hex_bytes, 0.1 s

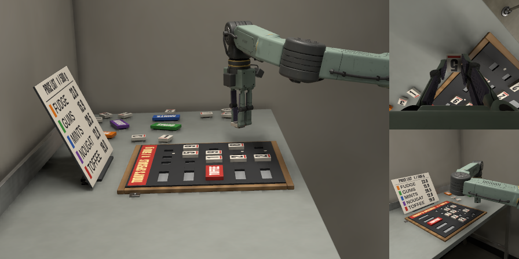R 116 411 1837, -1 100 0, 58 1 -82, 31. Base. Camera 485, -1 23 97, 100 4 0

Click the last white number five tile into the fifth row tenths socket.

7E392B8287FD7F5987CEE800800800
